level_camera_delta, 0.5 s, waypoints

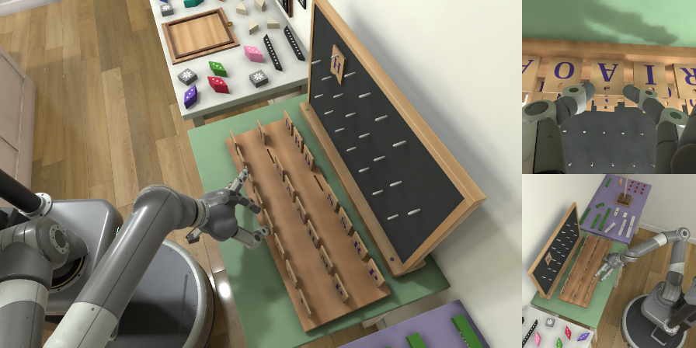R -71 760 341, 61 76 24, -36 0 93, 38, tips 0 -32 176, 30 124 158, 0 30 178, -30 125 157. Base. Camera 851, -7 85 53, 100 8 0

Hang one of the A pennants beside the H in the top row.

R512509505500500500489t500506499i500498502m500494499r500497502 B500500500
